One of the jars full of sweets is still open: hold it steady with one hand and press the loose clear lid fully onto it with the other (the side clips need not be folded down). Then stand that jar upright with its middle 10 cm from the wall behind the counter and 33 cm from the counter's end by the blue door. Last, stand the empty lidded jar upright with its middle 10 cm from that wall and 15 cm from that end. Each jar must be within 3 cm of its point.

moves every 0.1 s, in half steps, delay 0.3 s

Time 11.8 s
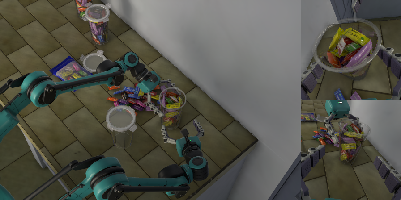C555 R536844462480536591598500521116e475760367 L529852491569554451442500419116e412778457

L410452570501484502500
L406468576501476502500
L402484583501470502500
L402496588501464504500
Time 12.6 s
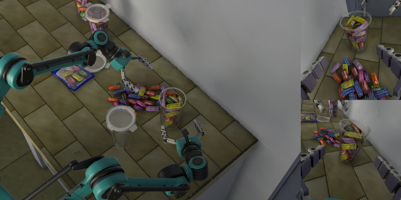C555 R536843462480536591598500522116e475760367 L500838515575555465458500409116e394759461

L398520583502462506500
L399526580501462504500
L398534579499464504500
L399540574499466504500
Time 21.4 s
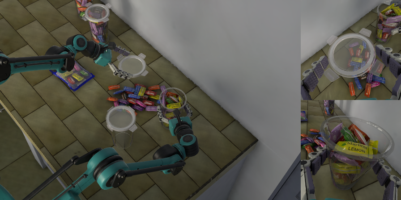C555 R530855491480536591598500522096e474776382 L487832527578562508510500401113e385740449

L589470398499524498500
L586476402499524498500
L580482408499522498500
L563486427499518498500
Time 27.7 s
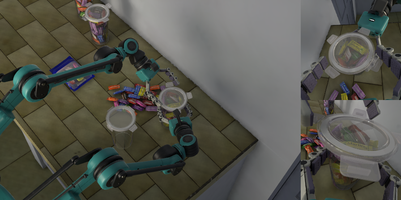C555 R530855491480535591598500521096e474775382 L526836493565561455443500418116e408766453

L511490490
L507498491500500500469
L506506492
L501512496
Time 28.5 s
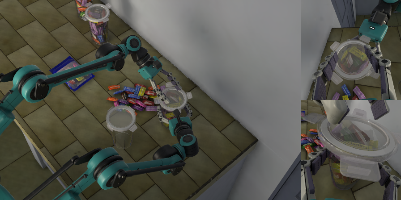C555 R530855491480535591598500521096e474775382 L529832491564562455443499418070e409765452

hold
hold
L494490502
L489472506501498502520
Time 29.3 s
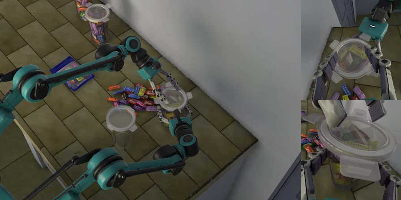C555 R530855491480535591598500521096e474775382 L528831492565562455443500418070e409765452

R500488500 L415434543499478498500
R501478502 L412450538499468496500
R508468510 L412466533499462496500
R515464518 L417476529499460496500
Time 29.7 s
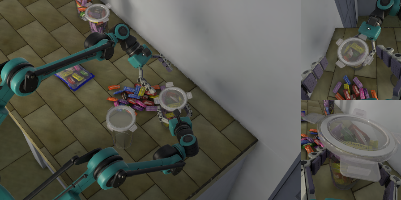C555 R530855491480536591598500522096e474775382 L518819498567561458447500415116e402756452

R517468519 L434482523499466498500
R517478517 L453488517499476498500
R510486509 L472492510500486500500
hold
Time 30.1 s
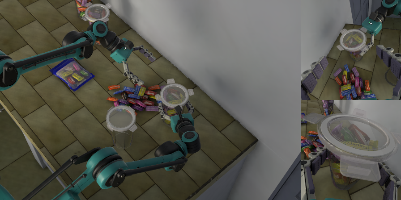C555 R532851493480536591598500522096e474774382 L504813505576559473467500406116e390742447

L495496498500498500500
hold
hold
hold
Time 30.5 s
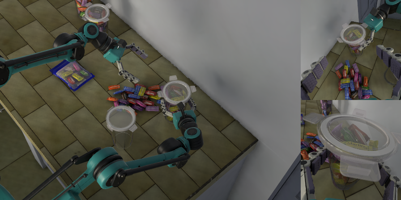C555 R534849495480536591598500522096e474776382 L499812507578559480475500403116e385737444

R506496506500506500500 L497496499
R514496516500514500500
R526496531500526500500
R536498540500534500500
R542498547500540500500
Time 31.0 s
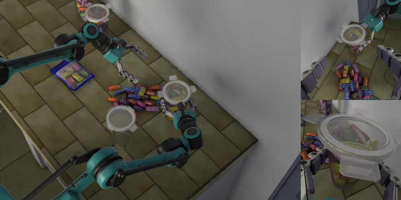C555 R534849495481536591598500521096e474776382 L499812506578559480475500403116e385736443

R545498548500542500500
R545496550500544500500
R547496549499544498500
R547496549501544497500
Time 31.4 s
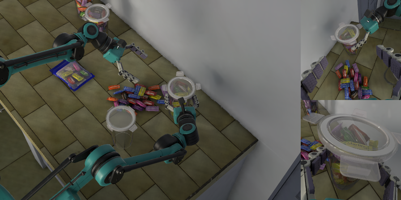C555 R540849502496536593600500504096e472776385 L499812507578559480475500403116e385736444

R544498546501542497500
R534508537502534499500
R521520524502524499500
R512524511
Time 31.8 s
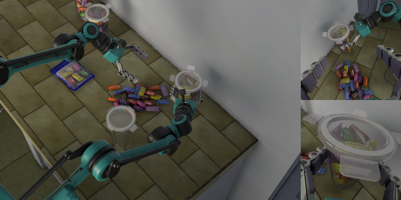C555 R548850511519536591598500479096e468777390 L499812507578559480475500403116e385736444

R504522501
R499512498500502500500
hold
L499496496
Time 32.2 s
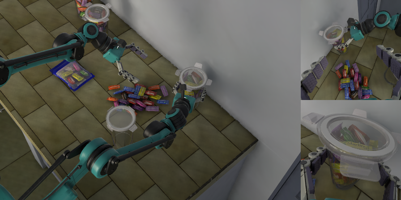C555 R553853516534536587593500464096e467783394 L499812507578559480475500403116e385736443

hold
hold
R499500498500500500520
hold
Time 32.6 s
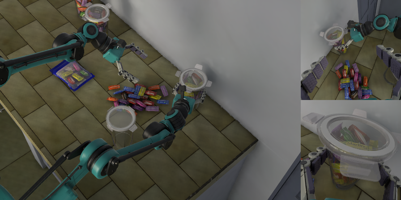C555 R553855516535535587593500463096e467784394 L499812506578559480475500403116e385736444

hold
hold
hold
hold
R495492491
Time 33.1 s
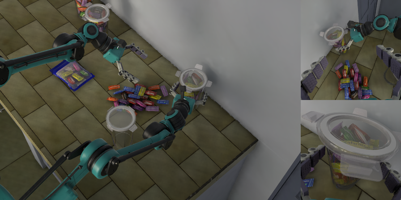C555 R553856516535535587593500463116e467784394 L499812507578559480475500403116e385737444

R490488478
R482478455
R473468429
R464460411498498501500
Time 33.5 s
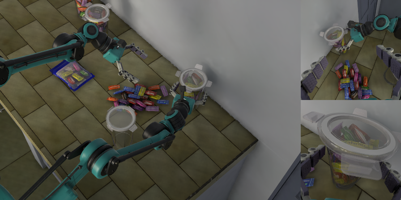C555 R553855515535535587593500463116e467784394 L499812507578559480475500403116e385736443

R459458398498496501500
R455462391498492501500
R450468388496488501500
R445474386494482500500
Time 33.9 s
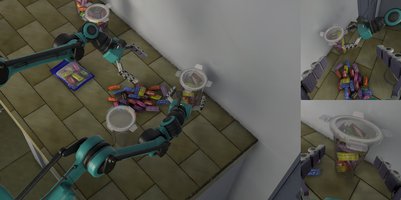C555 R548850504534536587593500463116e466772390 L499812506578559479475500403116e385736443

R440478385492476501500
R440484384492472501500
R437486382490470501500
R435488383490468501500
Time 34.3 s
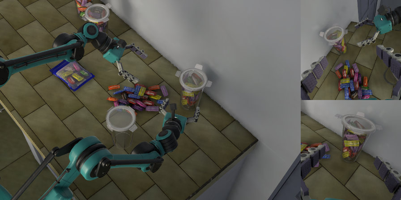C555 R540846485528538588595499470116e464758381 L499812506578559479475500403116e385737444

R435486383491468503500
R433486384491468503500
R429488385491468503500
R421488392490470501500
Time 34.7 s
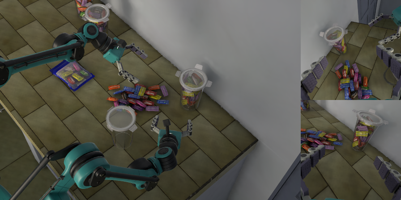C555 R529844466513543589599498486116e463748371 L499812506578559479475500403116e385737444

R410488402492470501500
R397486420492472501500
R384488442492474503500
R379488464494478502500
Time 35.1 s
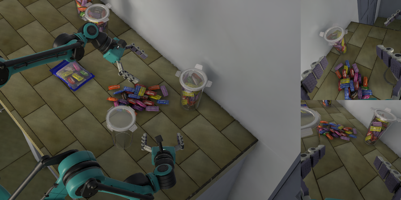C555 R517842447498548588600499503116e461741361 L499812506578559479475500403116e385737444

R378490486496484501500
R394492500498488501500
R419494505
R449494505
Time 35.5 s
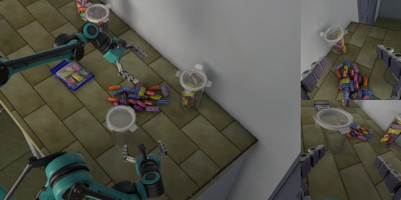C555 R498841438486551585599500517116e454734356 L499812506578559480475500403116e385737444

hold
R490496501500498500500
hold
hold
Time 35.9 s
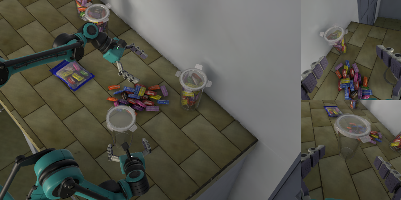C555 R485840439482551584598500521116e449731357 L499812506578559480475500403116e385737444

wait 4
R497498499
hold
hold
R495506515
R492516531
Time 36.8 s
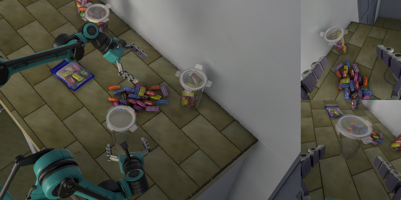C555 R484840439482551584598500521116e448730357 L499812506578559480475500403116e385737444

R488532555
R483544572
R481550583
R479552584
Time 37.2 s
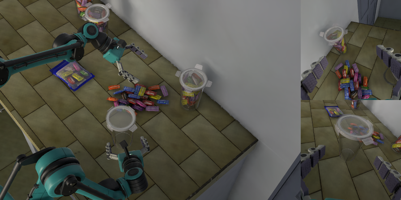C555 R483842442482551584598500521116e449732359 L499812506578559480475500403116e385737444

R480546575
R483538561
R487526547
R491518535
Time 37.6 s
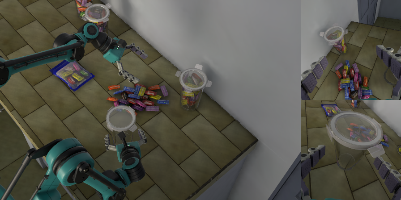C555 R481851456482551584598500521116e453739369 L499812506578559480475500403116e385737444

R493510522
hold
hold
R499498498500500500460
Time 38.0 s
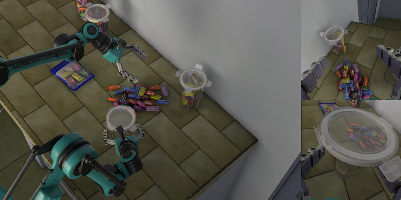C555 R479856465482551584598500521116e454744377 L499812506578559480475500403116e385737444

R499496498500500500460
R499496498500500500460
R499496498500500500460 L499496498
R499498498500500500460
R499498498500500500490
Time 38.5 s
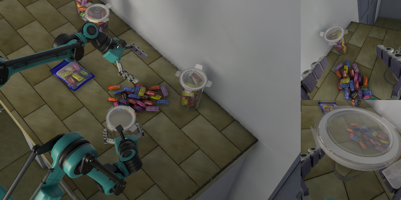C555 R478857465482551584598500521114e454745378 L499812506578559480475500403116e385737444

R499496498500500500490
R499486498500500500490
R503472497
R510456492
R519446487
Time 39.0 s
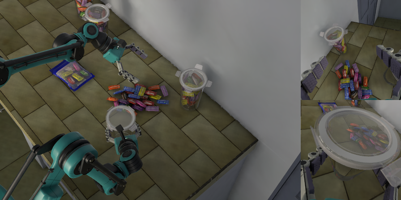C555 R478856465482551584598500521097e454745377 L499812506578559480475500403116e385737444

R521450488
R519460489
R511474494
hold
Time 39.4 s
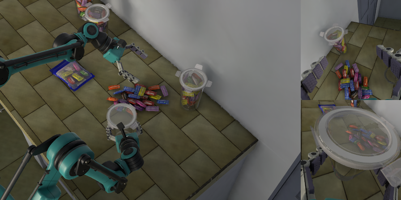C555 R480851465482552584598500521097e452741374 L499812507578559480475500403116e385737444

hold
hold
hold
R516496497500504500500
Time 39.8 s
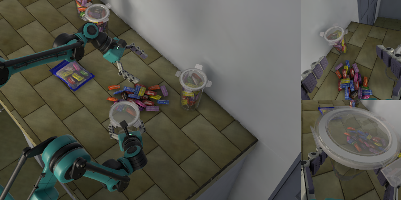C555 R483846464482552584598500521097e450738371 L499812506578559480475500403116e385737444

R535496498500508500500
R567498497500516500500
R592498497502524499500
R612498494502530499500
R623496494500532500500
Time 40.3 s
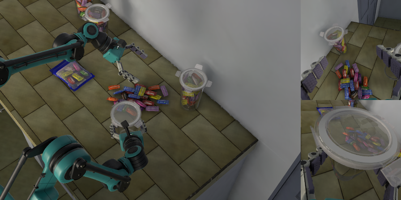C555 R485846464483551584598500520097e451738371 L499812506578559480475500403116e385737444

R628496497499534498500
R629496499499534498500
R630496503501534497500
R630496507502532499500
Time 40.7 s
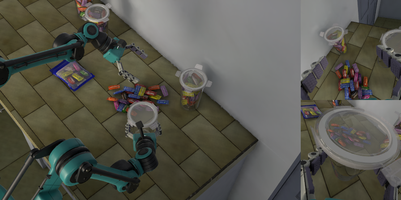C555 R503846463496551586600500505097e455740370 L499812506578559480475500403116e385737444

R630496513500532500500
R628498518500530500500
R628498525499530498500
R625498530501528497500
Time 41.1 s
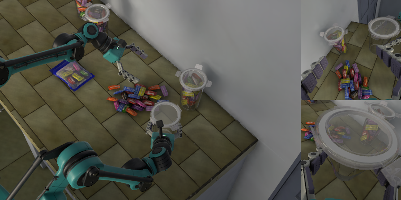C555 R525846464512551585599500486097e460744369 L499812506578559480475500403116e385737444

R623500537501528497500
R620500540501526497500
R620500544500526500500
R618500545500524500500
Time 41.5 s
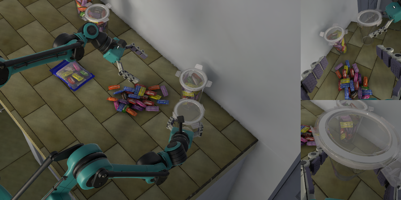C555 R547847468526552582595500470097e465751372 L499812506578559480475500403116e385737444

R611506543501524497500
R598514537501520497500
R566530525501514497500
R534542513
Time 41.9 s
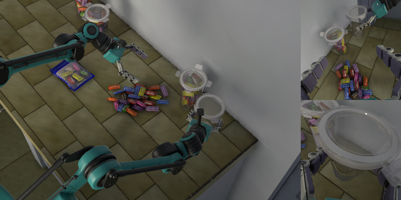C555 R568847475537552577590501456097e471761376 L499812506578559480475500403116e385736443

R510540505
R498530501
R497516499
hold
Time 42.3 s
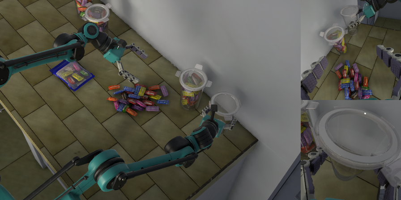C555 R582852480544551573586500448097e475774379 L499812506578559480475500403116e385736443

hold
hold
R498502501498500501519
hold
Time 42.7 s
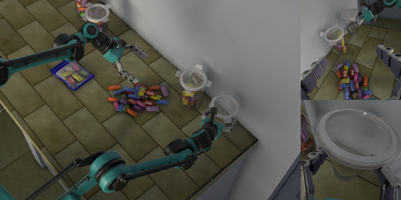C555 R582856480545551573585500448097e476777380 L499812506578559480475500403116e385736443

hold
R497498499500500500500
hold
hold
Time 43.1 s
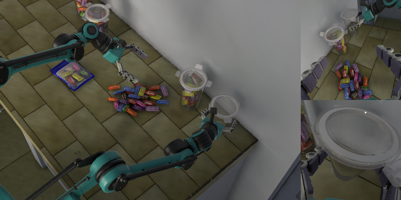C555 R582857481545551573585500448109e476778380 L499812506578559480475500403116e385737444

R497494497
R491488486
R481476471
R468458446
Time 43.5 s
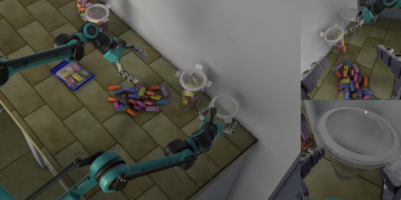C555 R582857480545551573585500448116e476778380 L499812506578559480475500403116e385736443

R454444425
R444434409
R440430402
R441430404
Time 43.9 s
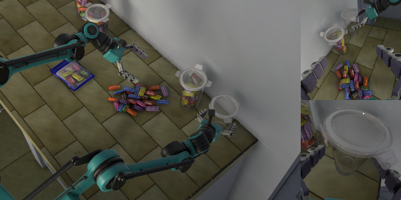C555 R578853475545551573585500448116e475771378 L499812506578559479475500403116e385736443

R444434409
R455448427
R467462448
R481478471
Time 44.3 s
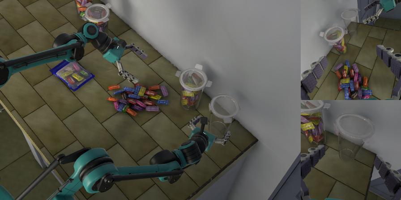C555 R569842459545551573585500448116e468753370 L499812506578559479475500403116e385737444

R491488486
hold
hold
hold
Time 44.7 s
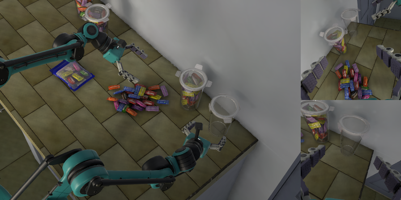C555 R563836451545551573585500448116e463744364 L499812506578559480475500403116e385737444

hold
hold
hold
hold
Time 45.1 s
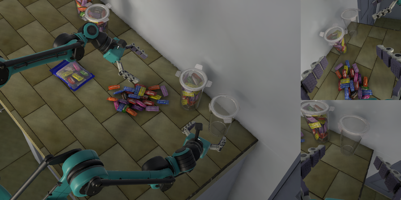C555 R563836450545551573585500448116e462743363 L499812506578559480475500403116e385737444

hold
hold
hold
hold
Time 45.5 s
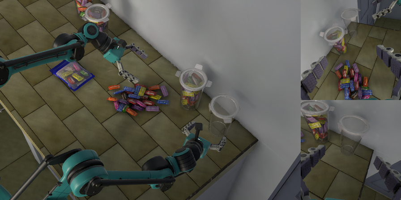C555 R563836450545551573585500448116e463743363 L499812506578559480475500403116e385737444

done
